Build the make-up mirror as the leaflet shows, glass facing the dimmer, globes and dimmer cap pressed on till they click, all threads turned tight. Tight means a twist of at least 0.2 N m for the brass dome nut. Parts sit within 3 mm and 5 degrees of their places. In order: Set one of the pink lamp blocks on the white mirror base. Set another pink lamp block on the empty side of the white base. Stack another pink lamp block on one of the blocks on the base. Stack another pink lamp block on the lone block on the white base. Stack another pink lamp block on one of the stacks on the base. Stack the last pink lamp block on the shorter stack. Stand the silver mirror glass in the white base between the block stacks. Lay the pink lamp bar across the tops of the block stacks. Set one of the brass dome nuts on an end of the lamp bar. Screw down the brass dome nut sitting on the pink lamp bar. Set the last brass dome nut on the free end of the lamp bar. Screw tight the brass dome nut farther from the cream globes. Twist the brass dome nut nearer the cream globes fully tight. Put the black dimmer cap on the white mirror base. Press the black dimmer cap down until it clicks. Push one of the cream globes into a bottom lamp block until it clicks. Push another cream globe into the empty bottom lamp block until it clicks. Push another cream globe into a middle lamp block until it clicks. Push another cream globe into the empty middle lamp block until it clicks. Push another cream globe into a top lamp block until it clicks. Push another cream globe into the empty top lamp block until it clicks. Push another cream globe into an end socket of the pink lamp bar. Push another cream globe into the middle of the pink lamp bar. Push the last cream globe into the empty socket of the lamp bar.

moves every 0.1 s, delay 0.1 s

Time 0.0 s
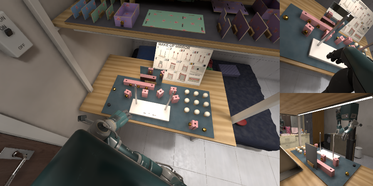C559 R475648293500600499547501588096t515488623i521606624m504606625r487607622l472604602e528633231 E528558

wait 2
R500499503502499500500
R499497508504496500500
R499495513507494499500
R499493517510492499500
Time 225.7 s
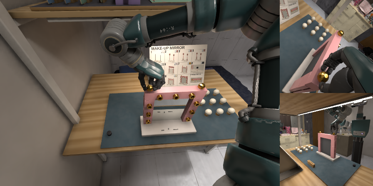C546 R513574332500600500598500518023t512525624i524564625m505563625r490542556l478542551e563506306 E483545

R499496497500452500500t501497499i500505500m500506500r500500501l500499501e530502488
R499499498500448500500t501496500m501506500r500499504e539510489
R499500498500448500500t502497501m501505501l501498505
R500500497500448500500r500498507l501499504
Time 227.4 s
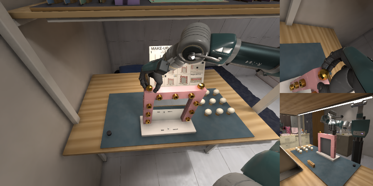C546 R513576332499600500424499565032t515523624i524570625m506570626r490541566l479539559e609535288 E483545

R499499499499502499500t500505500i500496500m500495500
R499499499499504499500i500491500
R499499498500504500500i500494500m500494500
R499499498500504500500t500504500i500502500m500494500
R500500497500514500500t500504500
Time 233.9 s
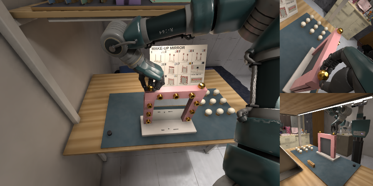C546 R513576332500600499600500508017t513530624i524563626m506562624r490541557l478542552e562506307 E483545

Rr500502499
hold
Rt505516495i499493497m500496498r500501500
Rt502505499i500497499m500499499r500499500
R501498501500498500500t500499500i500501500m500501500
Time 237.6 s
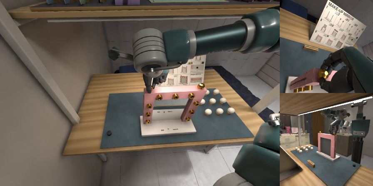C546 R513576331500600499550501586016t513532624i524564626m506561624r490540561l479540555e578509302 E483545

R499499501500552499500t507523491i498485495m499491496l500500498e459488512
R499499501500551499500t507522492i498486495m499492497r500501497l500500498
R500498501500544500500i498487496m500493497l500501498
R501499501500534500500
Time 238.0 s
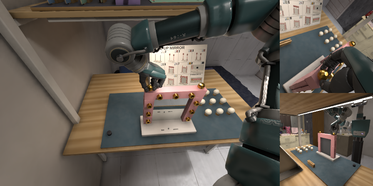C546 R513576332500600500595500531016t512531624i525563625m506561624r491541558l479540553e564506307 E483545

R501499500500519500500
Rt508522493i497488496m499494498r499501499l500501499
R501499500499502500500t508521493
Rt509521493r499501499
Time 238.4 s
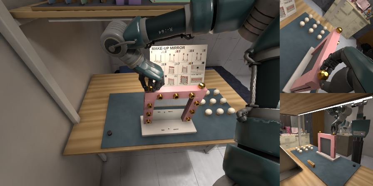C546 R513576332500600500600500508016t512530624i524563625m506560624r490541557l478542551e562507308 E483545

Rt509521493i498489496m500495498r500502499
Rt508520493m500496498
Rt506515496i499492498m500497499r500501500
Rt502505499i499497500m500499500r500499500
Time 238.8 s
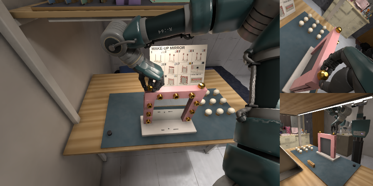C546 R513576332500600499600500507017t513529624i524563626m505560624r490543556l478542551e562507308 E483545

R501498500500498500500t499500500i500501500m500501500
R500492500500487500500t500499500i500502500m500502500e505495495
R499487500500474500500t501500500i500503500m500502500e511493491
R499489498500461500500t501501499i500503500m500502500e521497490
R499496497500453501500t501497499i500506500m500506500r500499502l500499501e531505490
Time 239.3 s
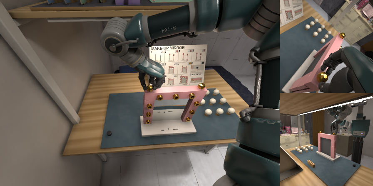C546 R513573332500600499595500532022t513527625i524565626m505562625r490542556l478542551e567505304 E483545

R499499497500449500500t501496500m500507500r500499504e539511490
R499499498500448500500t502497500m501506500l501498505
R500500498500448500500r500499507l500499503e549523485
R500500498500448500500r500499505l500500504
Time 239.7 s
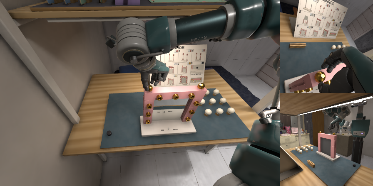C546 R513573332500600499548501588031t514524624i524570626m506569625r490541560l479540554e584511300 E483545

R500500497500447500500r500500504l500499504
R500500498500447500500r500500502l501499504
R501502499500448501500r500500502e542541478
R500504500500449501500
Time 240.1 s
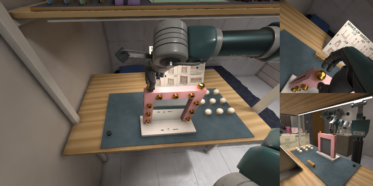C546 R513573331501600499474501597031t515524624i524571626m506570625r490540565l479539558e603527292 E483545

R499507500500456501500l500500501
R499509501500466501500
R499507500500481500500
R499502499500493500500
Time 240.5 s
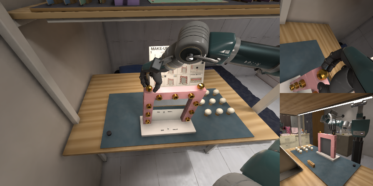C546 R513576332500600499429500570031t515524624i524571626m506570625r490540566l479539559e608535289 E483545

hold
hold
R499499498500502500500t500502501i500496500m500498501
R499499498500503500500t500507501i500494500m500496501
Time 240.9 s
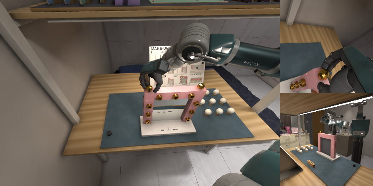C546 R513576332500600499424500566031t515524624i524571626m506570625r490540566l479539560e609536289 E483545

R499499498500503500500i500494499m500496500
R499500498500505500500t500506500i500496500m500494500
R500500498500514500500t500502499m500499499
R500500497500526500500t501508497i499494498m500496498r500500499l500500499e494487502
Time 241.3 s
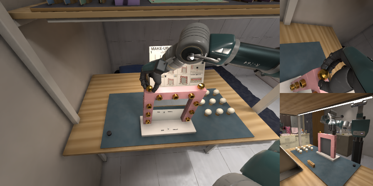C546 R513576332499600499429500571021t515530625i524566626m506565626r490540566l479539560e608535289 E483545

R499500497500538499500t502517494i498489496m499492496r500500497l501500497
R499499497500546499500t503521493i498486496m499489496
R498499498500551499500t503522492i497485495m499488495r500500497e465465521
R498499498500552500500t504524490i497484495m500488495r500500497l501500497
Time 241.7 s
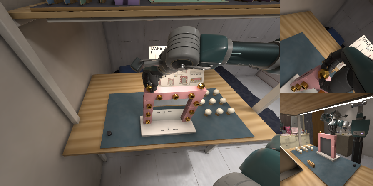C546 R513576331500600499470501595018t514532624i524566625m506564625r490540564l479539557e602527293 E483545

R498499499500552500500t503521492i497486495m500490496e452464520
R498499499500551500500t503516495i498489497m500493498r500500497
R498499500500551499500r500500497l500500498
R499499500500552499500t503520493i498488496m500492497l500500498e455483515
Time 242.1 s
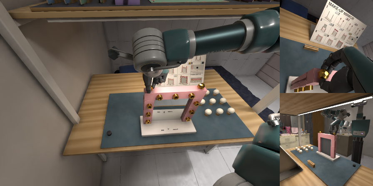C546 R512576331499600499550501586017t514532624i524565625m506563625r491540560l480539554e578511303 E483545

R499499501500552499500t504523491i498487496m500491496r500501497
R500499501500550500500t504526489i498486495m500490495l500501499e464484504
R501499501500543500500l500501499e472486499
R501499501501534500500m500491496r499501499
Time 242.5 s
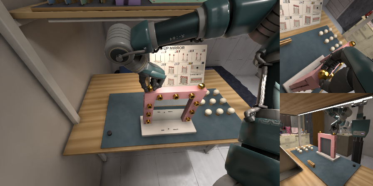C546 R512576331500600499595501531017t513531624i523564625m506562624r491541557l479540552e563505306 E483545

R502498501500520500500r499501499l500501499
hold
hold
Rt507527490r500502499l500501499
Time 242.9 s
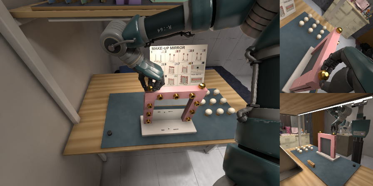C546 R513576332500600499600500507017t512530624i523563625m506562624r490541556l478541551e561504306 E483545

Rt505521493i499491497m500493497r500501500l500501500
Rt502507498i500497499m500498499l500500501
R501498500501498501500t499500500i500501500m500501500r500499500l500499501
R501492500501488501500t500499500m500502500r500499500
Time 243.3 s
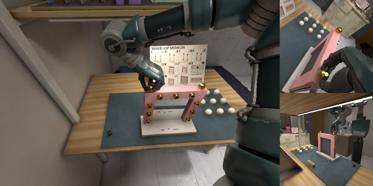C546 R513576332500600499600500507018t513530624i524563625m506562624r490542556l478542551e561504306 E483545

R500487499500475500500t500499500i500503500m500503500
R499490498500461500500t500500499i500503500m500503500e521498491
R498496497500452500500t501496499i500505500m500505500r500500501l501500501e530503490
R499500497500449500500t501496500r500499502e538509489
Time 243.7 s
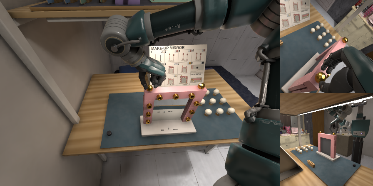C546 R513573332500600499588500547024t512527624i524566625m506565624r490541556l478541552e569504302 E483545

R500500498500449501500t502497501m500504501r500499506l501499505
R500500498500449501500i500502501r500499504
R500499498500448500500l500499503e551529484
R500499498500448500500t501500500r500500502l500500502
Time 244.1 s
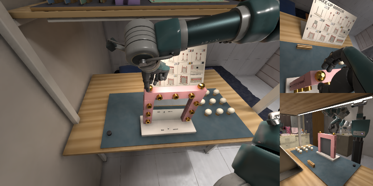C546 R513573331499600499541501591031t514523624i524569625m506570625r490540561l479540556e584510299 E483545

R500500498500449500500l500500502
R500503499500449500500r500500502
R500505500500450500500r500500502l500500502e533538482
R499507500500457501500r500500502e523530486
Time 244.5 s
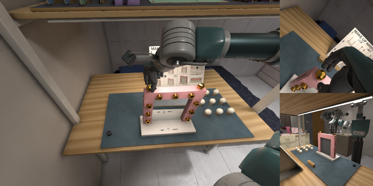C546 R513574331501600499460501591032t515523624i524570626m506570625r490540563l478540558e605529291 E483545

R499508500500466501500r500500502e515522491
R499506500500481501500
R499502499500493501500r500500501
R499500498
